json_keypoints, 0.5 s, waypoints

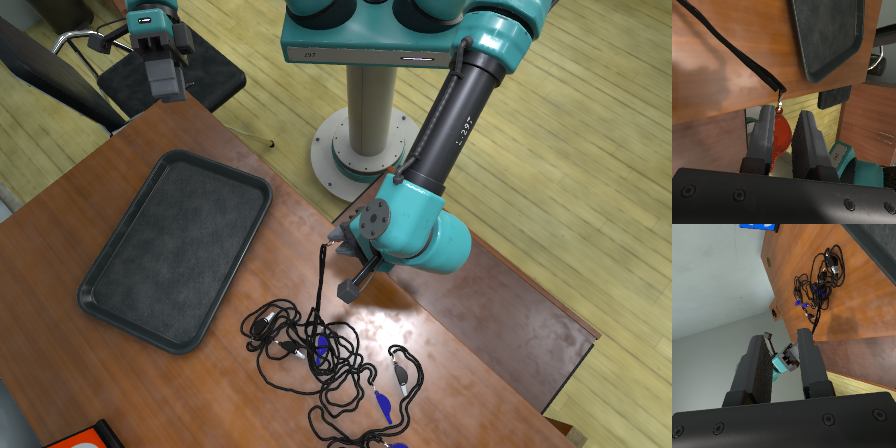R 537 -301 440, 88 23 -42, -39 -17 -91, 26. L 712 -13 290, -18 -68 -71, -59 -50 63, 19. Camera 900 29 907, -33 -9 -94, -10 99 -6
{"right": {"points": [431.6, -328.1, 490.6, 546.0, -296.8, 461.1, 528.3, -304.6, 419.8]}, "left": {"points": [733.0, 68.2, 375.3, 700.1, -23.1, 302.0, 723.3, -3.3, 277.4]}}

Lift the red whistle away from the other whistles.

{"right": {"points": [448.5, -305.0, 533.0, 562.0, -263.0, 516.5, 550.1, -272.3, 473.4]}, "left": {"points": [684.5, 97.1, 428.5, 673.7, -11.3, 377.0, 682.0, -2.3, 360.5]}}
